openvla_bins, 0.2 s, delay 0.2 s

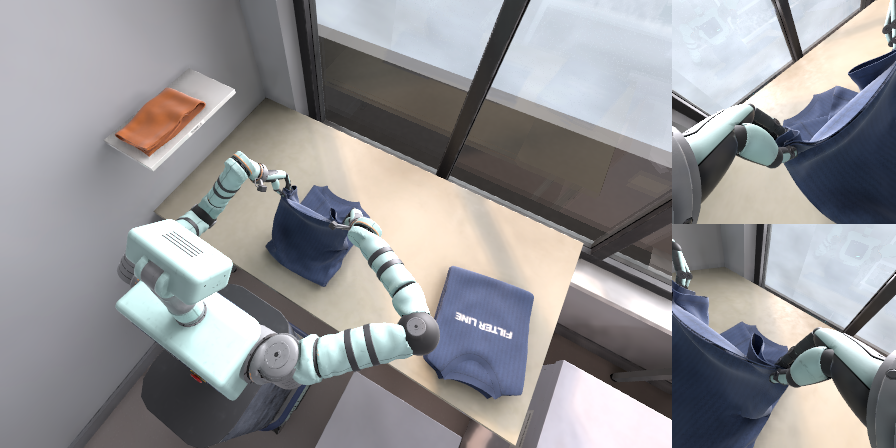R 27 1 1088, -43 32 84, 37 -79 49, 0, tips 12 31 106, 16 43 106, 4 41 106. L -174 -106 1150, 20 67 71, -66 63 -41, 1, tips 12 -32 104, 18 -45 105, 3 -46 104. Base. Camera 1151, -3 -46 -89

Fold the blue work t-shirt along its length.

131 126 134 128 128 128 0 128 128 128 128 128 128 128 128 128 131 126 134 129 127 129 0 128 128 128 128 128 128 128 128 128 128 128 128
